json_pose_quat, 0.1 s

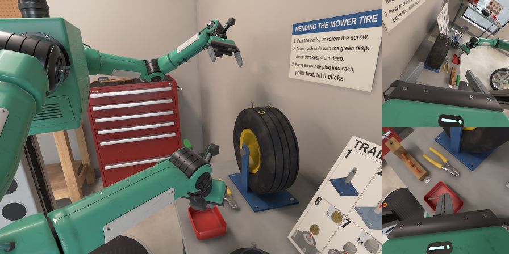R 442 -345 77, 37 45 -81, 76 -65 0, 1. L 678 27 424, -12 -80 -58, -97 -2 23, 110. Base. Camera 254 -846 483, 27 91 -32, 95 -30 -6
{"right": {"position": [0.442, -0.345, 0.077], "rotation": [0.130, -0.864, -0.400, -0.277], "gripper": 0.001}, "left": {"position": [0.678, 0.027, 0.424], "rotation": [0.384, 0.673, -0.583, 0.244], "gripper": 0.110}, "base": [0.000, 0.000, 0.000]}

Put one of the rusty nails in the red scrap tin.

{"right": {"position": [0.443, -0.344, 0.067], "gripper": 0.000}, "left": {"rotation": [0.384, 0.672, -0.583, 0.245]}}
